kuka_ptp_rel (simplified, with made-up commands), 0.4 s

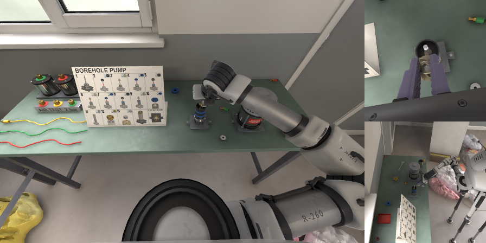R joints 85 92 -73 134 -104 77 51, 684 -100 210, 59 0 -81, 2 -100 1, 14. Torso joints 610. Base. Camera 246 -1 596, 63 -1 -78, -2 -100 0

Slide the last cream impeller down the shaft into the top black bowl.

PTP_REL {A1 -3.99, A2 0.53, A3 -1.74, A4 -4.27, A5 -2.55, A6 -0.34, A7 2.08}
GRIP(0.1)
